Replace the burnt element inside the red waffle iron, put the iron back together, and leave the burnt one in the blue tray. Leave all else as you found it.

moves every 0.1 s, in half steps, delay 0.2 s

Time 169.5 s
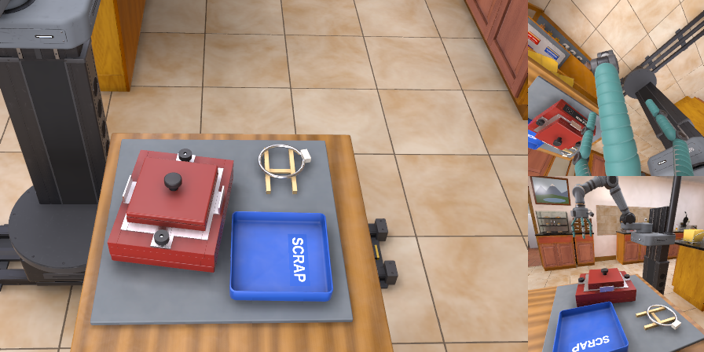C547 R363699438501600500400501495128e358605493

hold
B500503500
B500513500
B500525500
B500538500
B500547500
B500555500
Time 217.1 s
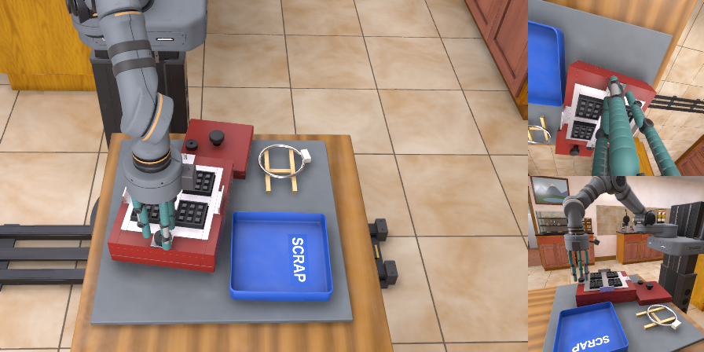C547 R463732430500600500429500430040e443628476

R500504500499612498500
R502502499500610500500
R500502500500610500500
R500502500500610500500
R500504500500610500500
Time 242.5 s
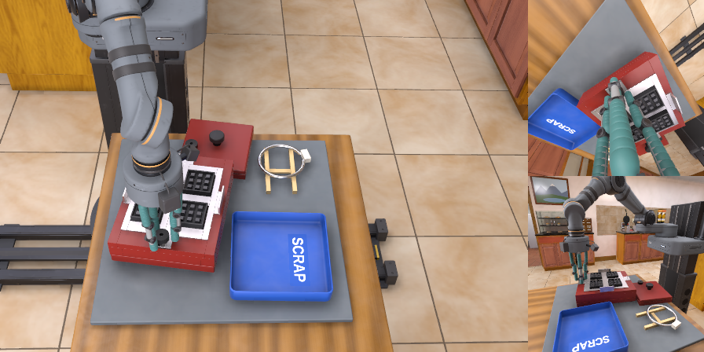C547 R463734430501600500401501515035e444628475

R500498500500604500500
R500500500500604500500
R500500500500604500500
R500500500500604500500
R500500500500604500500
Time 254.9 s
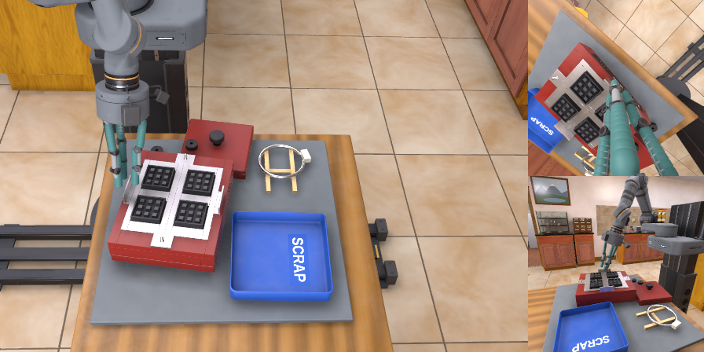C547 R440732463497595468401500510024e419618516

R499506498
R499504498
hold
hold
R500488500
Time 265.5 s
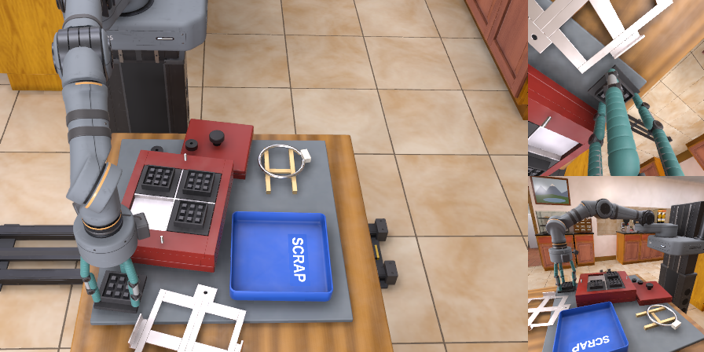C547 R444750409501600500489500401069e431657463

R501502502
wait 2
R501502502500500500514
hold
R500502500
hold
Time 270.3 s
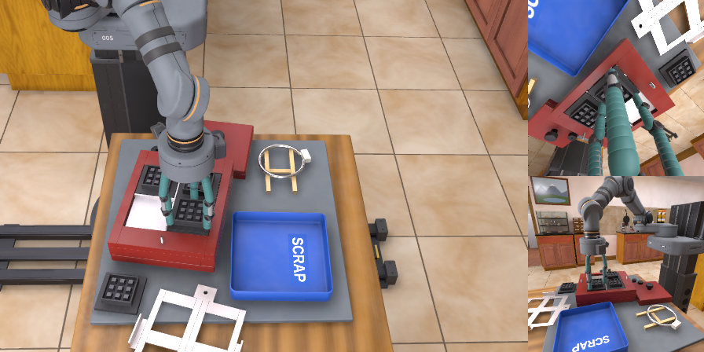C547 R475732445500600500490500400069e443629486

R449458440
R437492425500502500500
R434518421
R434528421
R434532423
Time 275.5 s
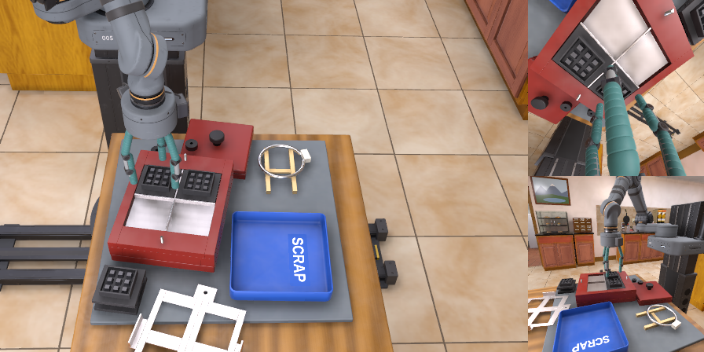C547 R456733469500600500490500401084e430618501

R500510500
R500506500500500500475
R500504500
hold
R500502500
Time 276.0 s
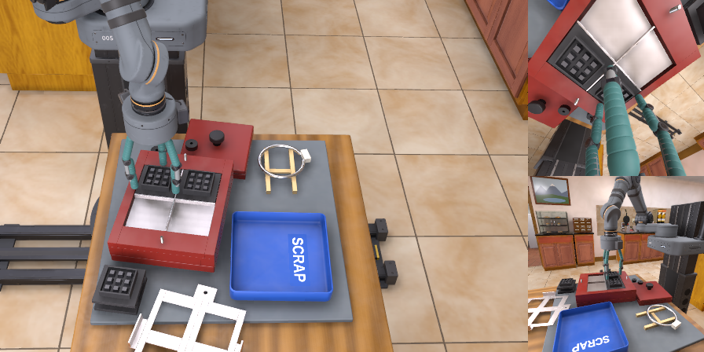C547 R456736469500600501489501401081e430620500

hold
hold
hold
hold
R500490500
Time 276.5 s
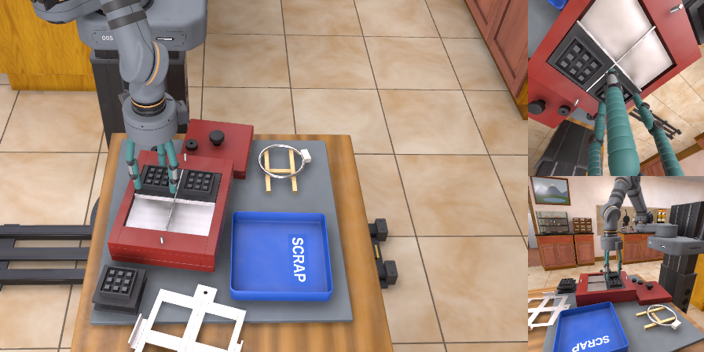C547 R456736469500600500490501401069e430620500

R499474498
R498450494
R497430484
R493422462
R489430439
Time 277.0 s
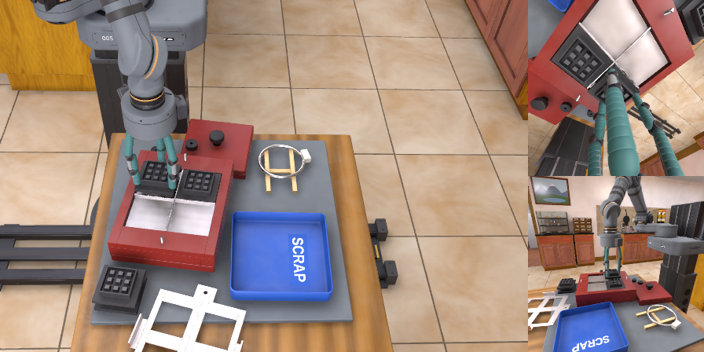C547 R456728468501600500490500401069e428615503

R484454417
R482478403
R483494397
R483500399
R482500401496500501500
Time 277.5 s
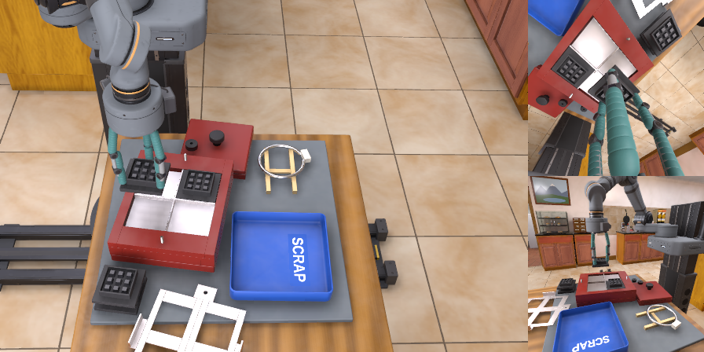C547 R452715448501600502490502401069e426617492

R479502400
R481512399
R482524403
R484546417
R488566437
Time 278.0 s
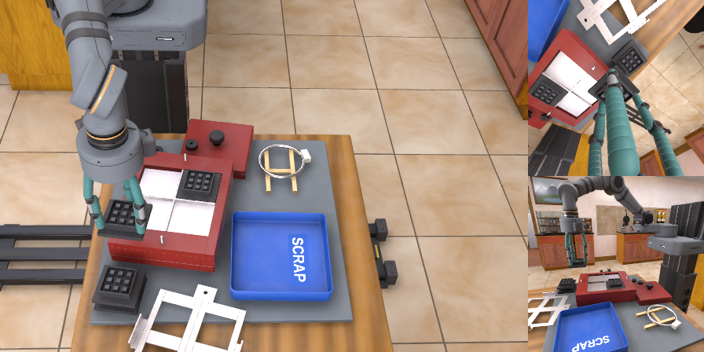C547 R447717421501600501490501401069e429633473

R493574460
R498568480
R500550494
R500532500
R501520502e496516499
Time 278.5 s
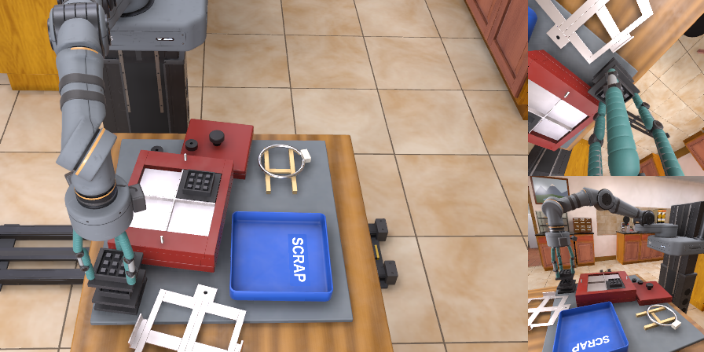C547 R444734409500600501490501401069e431648464

R501512502
R500504500
hold
hold
R500504500500500500514
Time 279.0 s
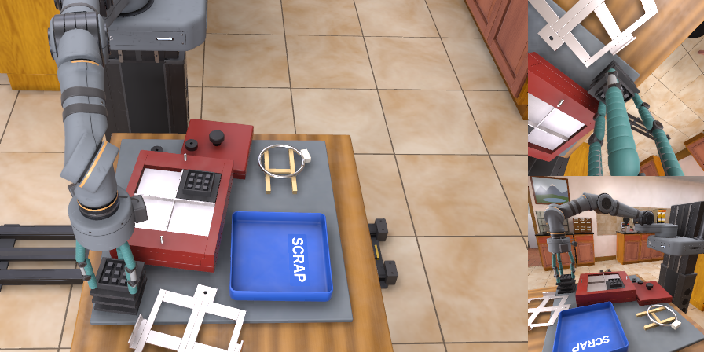C547 R445738409501600500490500401069e431650464

hold
hold
hold
hold
hold
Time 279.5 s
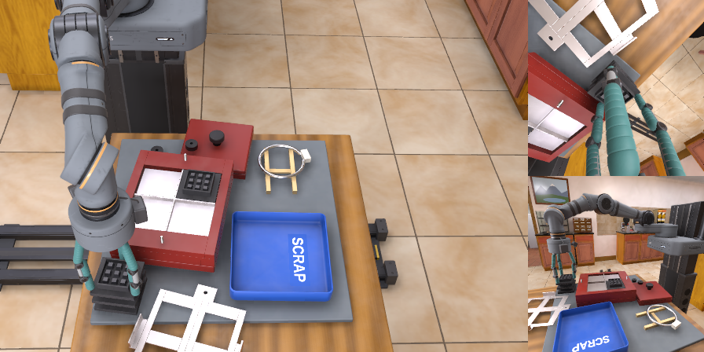C547 R445738409501600500490500401083e431651464

R500492500
R500480500
R503460503
R507434510
R517424530
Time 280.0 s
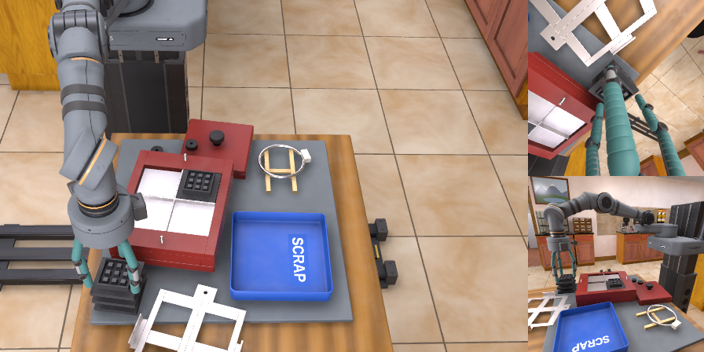C547 R445734409501600500490500401083e431648465

R531430556
R543452575
R550482587
R554502595
R554508595e512468557
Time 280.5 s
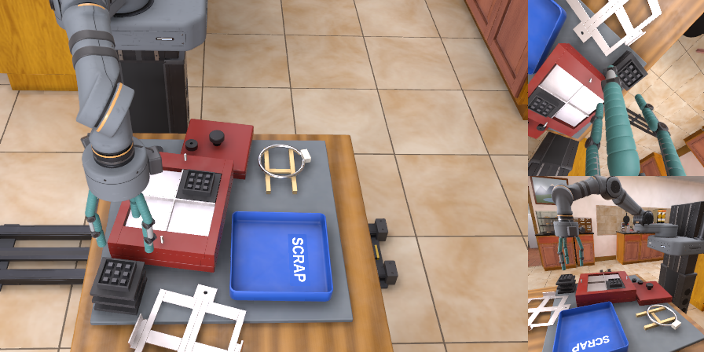C547 R454719425501600499490499401083e432629477

R552510595
R551510596
R552510595
R554510593
R550514586
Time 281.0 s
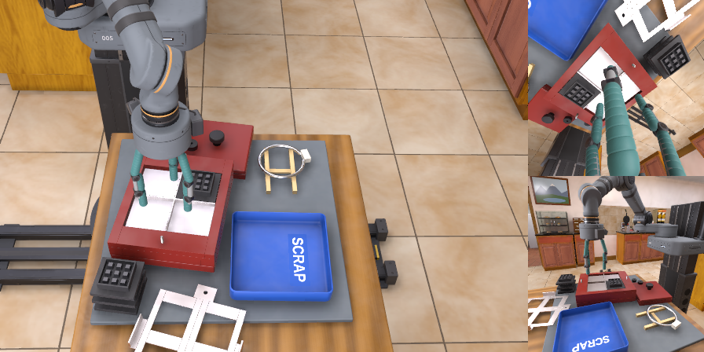C547 R468722451500600499489499401083e437621493

R539524570
R526532547
R512534521
R504528505
R500520500
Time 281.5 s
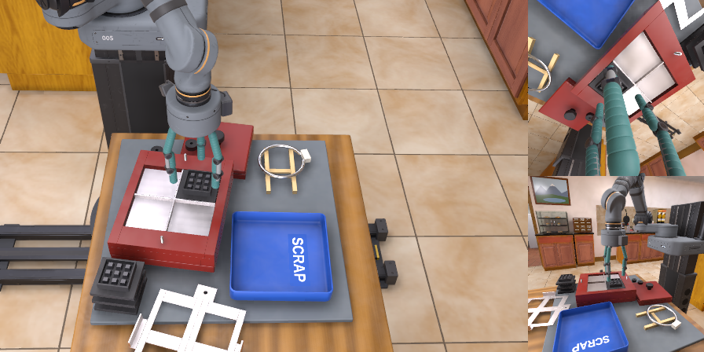C547 R477729467500600500489500401083e443621500

R500510500
hold
hold
R500506500
R501514502
R501518502
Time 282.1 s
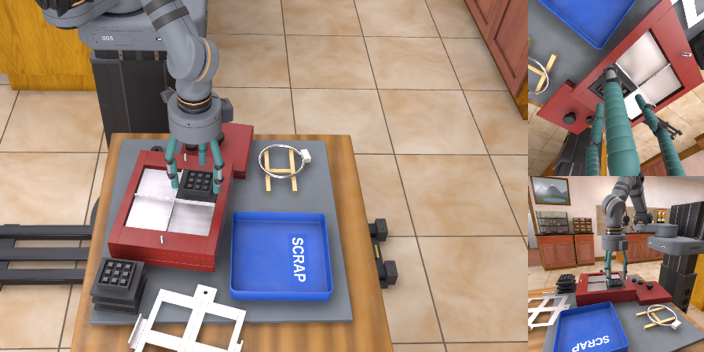C547 R477731467500600500489500401083e443623499

R500516500
R500512500
R500508500500500500475
R500504500
R500502500
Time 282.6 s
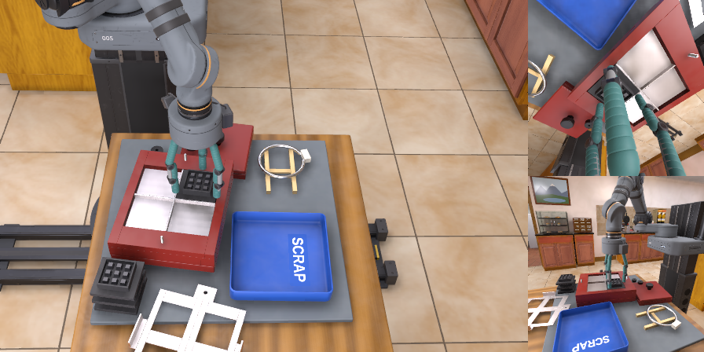C547 R477735467500600500490500401083e444625498

R500502500
hold
hold
R500490500
R500476500
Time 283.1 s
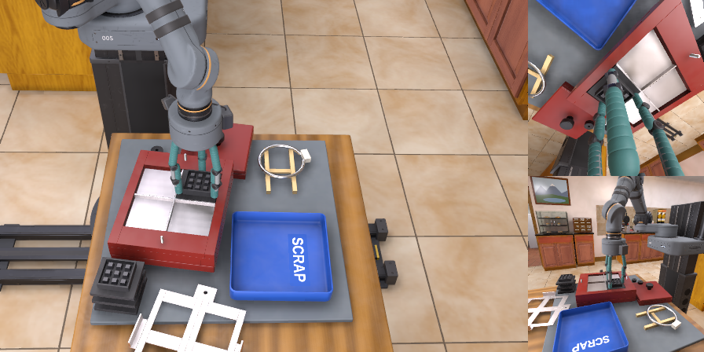C547 R477736467500600500490500401070e444625498

R498450494
R492428486
R482424466
R470432446
R460456426e471504473
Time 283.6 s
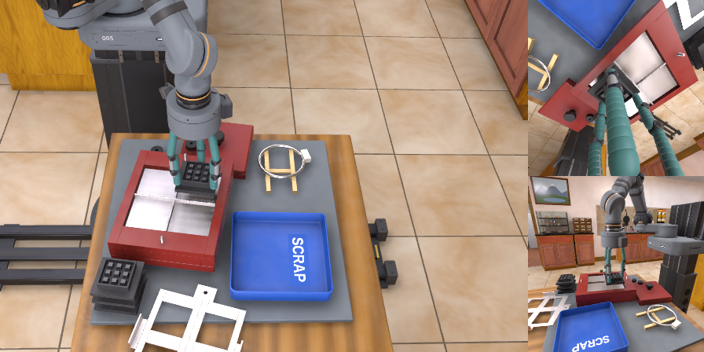C547 R476724465501600500490500401069e440618499

R452480414
R447496409
R449502411
R451502410
R452502412
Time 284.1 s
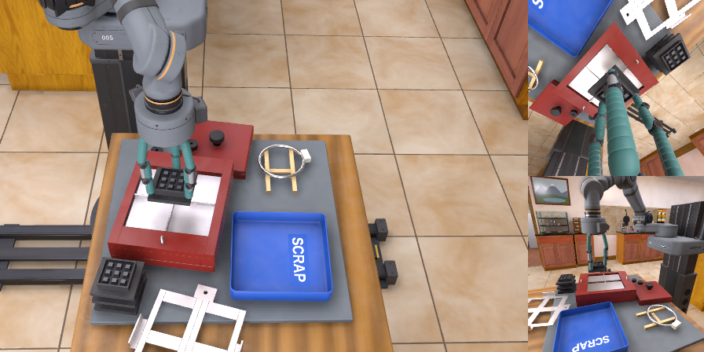C547 R464716443501600501490501401069e434622488

R449502411
R450506413
R452518414
R456532421
R469546444
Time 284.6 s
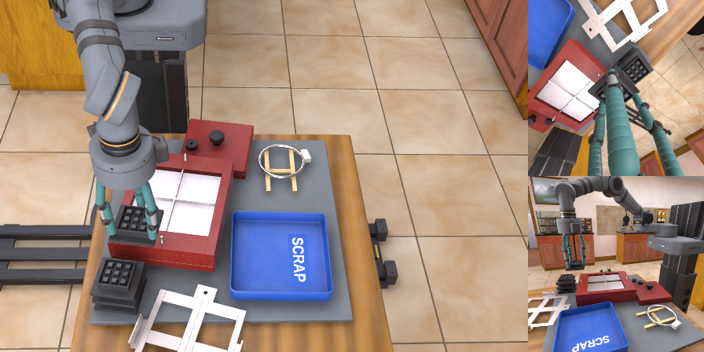C547 R450717419501600501490501401069e431635472

R485554469
R494544487
R499530496
R500518500
R498512501
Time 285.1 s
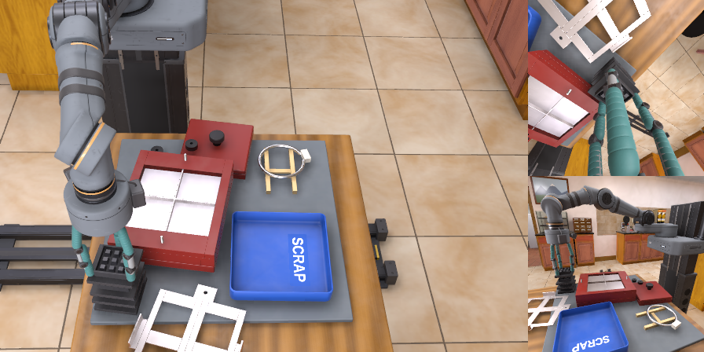C547 R445729409501600500490500401069e431646465

R500504500
hold
hold
R500504500500500500515
hold
hold
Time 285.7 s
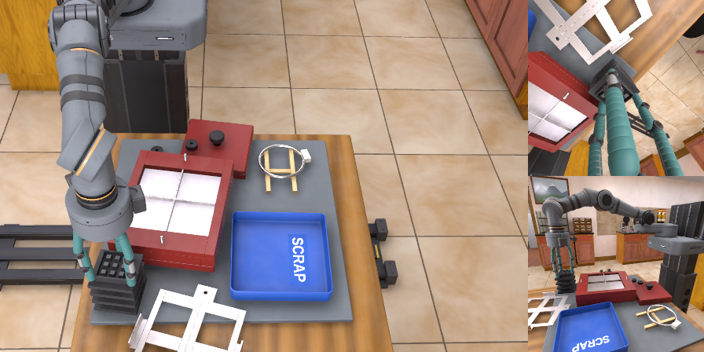C547 R445731409501600500490500401069e431647465

hold
hold
hold
R500492500
R500482500
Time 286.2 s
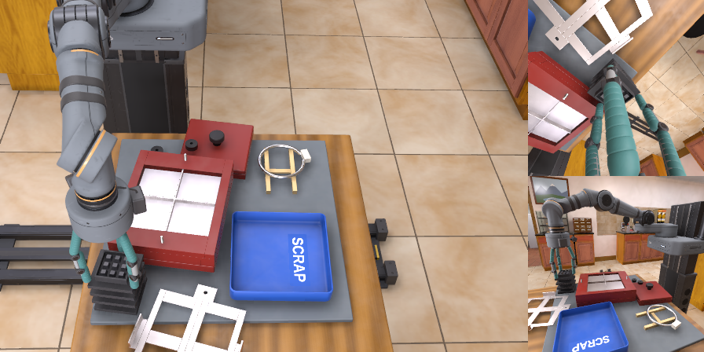C547 R445732409501600500490500401084e431647465

R501460504
R505436511
R517424529
R531428551
R541448571501500502460e505436555
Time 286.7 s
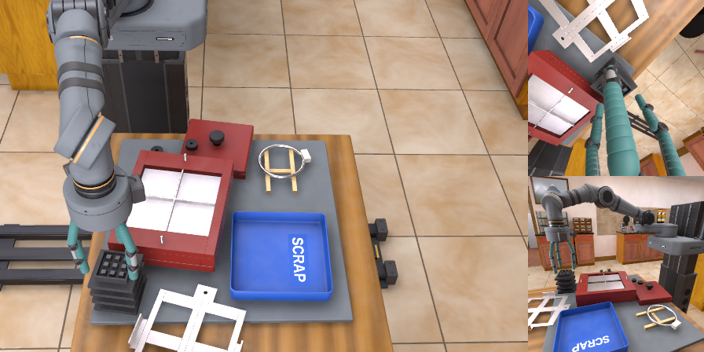C547 R445721410501600500490500401084e431638468

R549472584500500500460e505444559
R553492591502500499460e507454560
R554502593502500499460
R556508594502500499460
R554512593502500499462
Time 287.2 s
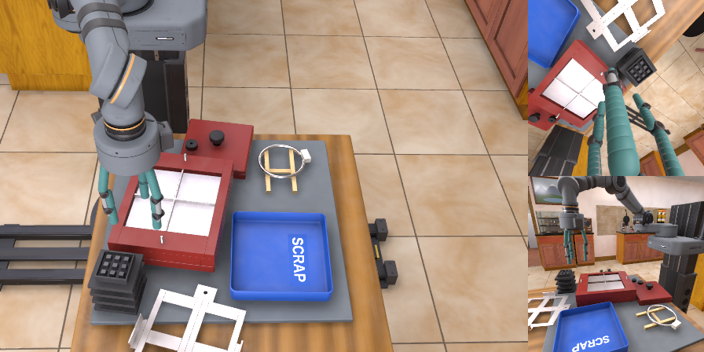C547 R458712431500600499490499401065e433623485

R550526586
R544550575
R533568557
R520576534
R508564514
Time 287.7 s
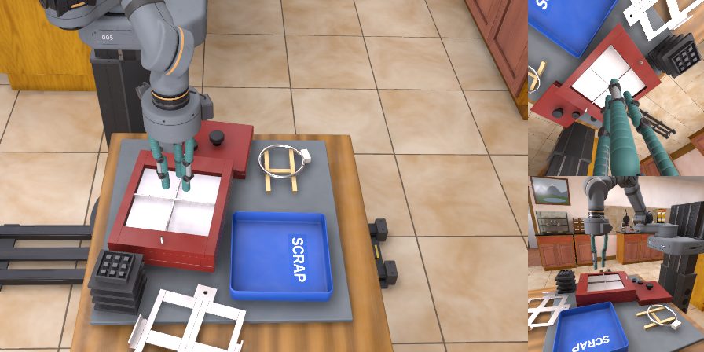C547 R471720454500600499490499401023e439620495

R502546506
R501530502
R500518500
R499508498
hold
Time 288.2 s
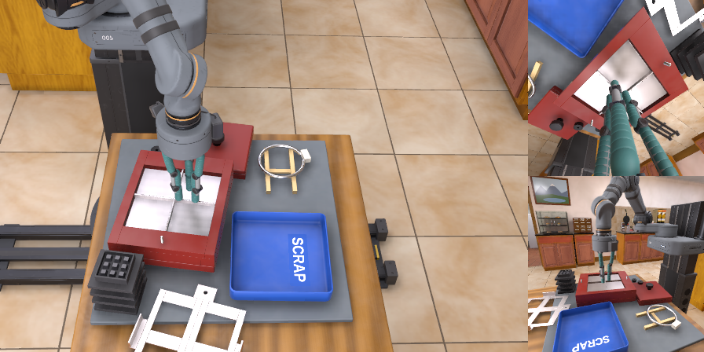C547 R473734457500600500490500401023e442626493

hold
R500500500
hold
R500504500
R500510500
R498514501
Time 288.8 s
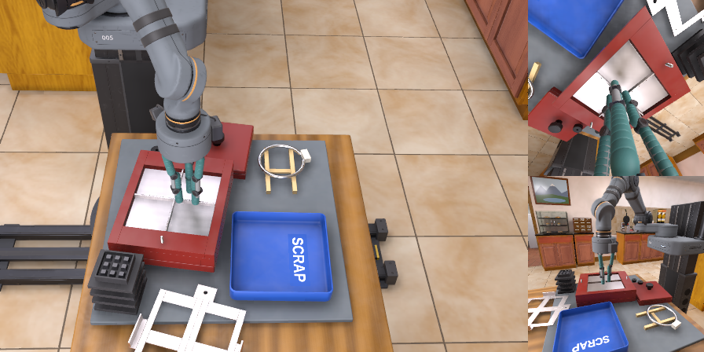C547 R473735457500600500490500401023e442626493

R499516498
R500514500
R500510500
R500506500500500500477
hold
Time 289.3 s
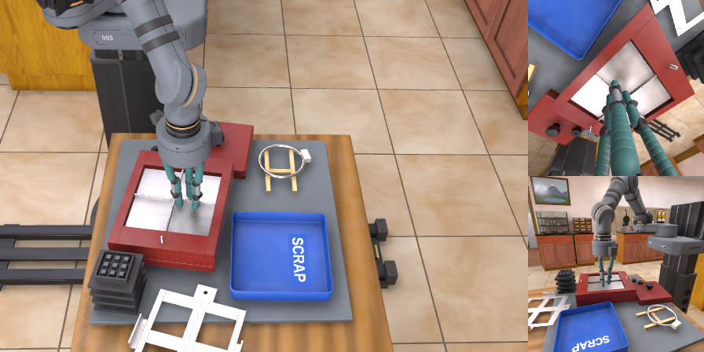C547 R473738457500600500490500401023e443628492

R500502500
hold
hold
hold
hold
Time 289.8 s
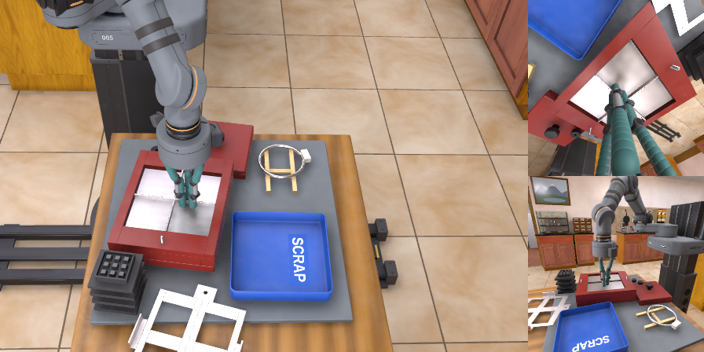C547 R473739457500600500490500401009e443628492

R500490500
R500474500
R499446498
R496424495
R489412478
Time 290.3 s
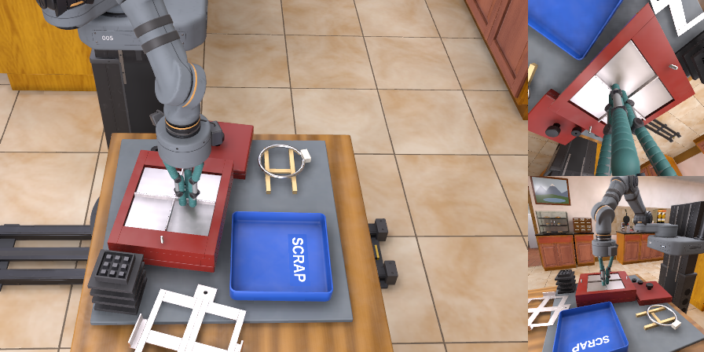C547 R473735457501600500490500401008e441625493

R484414459
R475436434
R467458416e486518460
R461478407
R458490404
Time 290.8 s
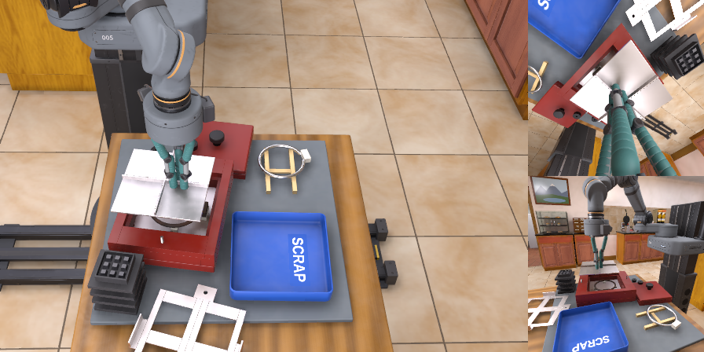C547 R468715446501600501490501401008e437621489

R460496405
R463498407
R461508409
R462522413
R473542437
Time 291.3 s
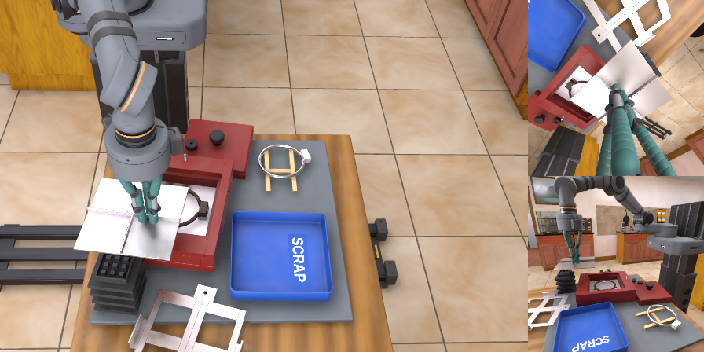C547 R457713421501600501490501401008e436633472

R485554463
R494544485
R496530495
R500518500
R500510500
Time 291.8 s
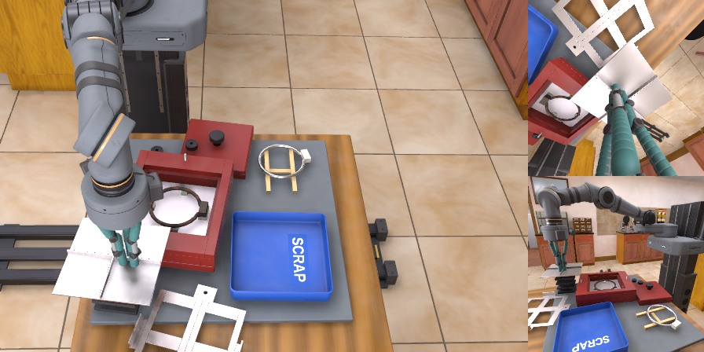C547 R452725409501600500490500401008e436646465

R500504500
hold
hold
R501502502500500500515
hold
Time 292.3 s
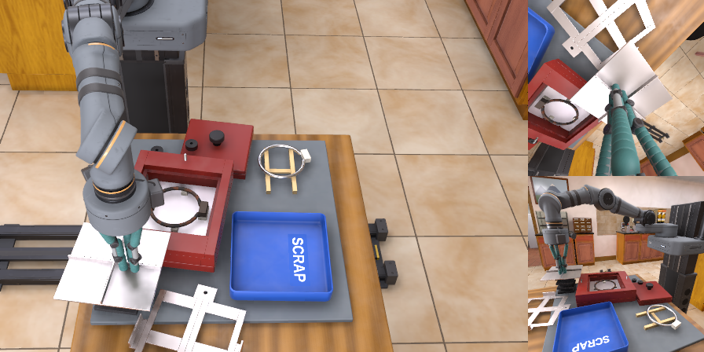C547 R452727408501600500490500401008e437646465

R500502500
hold
hold
hold
R500492500
